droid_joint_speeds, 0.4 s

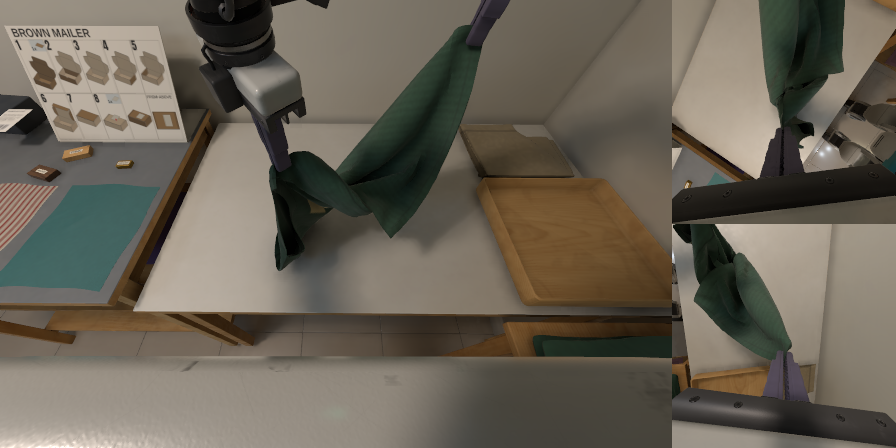R joints 110 31 -79 71 -93 101 -44, 600 -218 1208, 32 -1 -95, 94 -12 32, 4. L joints 113 30 -94 106 -78 89 24, 441 89 1093, 17 -1 -99, -77 -62 -12, 2. Torso joints 401. Base. Head 0 56. Camera 141 0 1357, 56 0 -83, 0 -100 0

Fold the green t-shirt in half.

[0.07, 0.11, 0.04, 0.07, 0.00, 0.02, -0.11, 1.00, 0.20, 0.27, 0.08, -0.13, 0.01, 0.16, 0.14, 1.00, 0.001, 0.000, 0.000, 0.000, 0.00, 0.00]
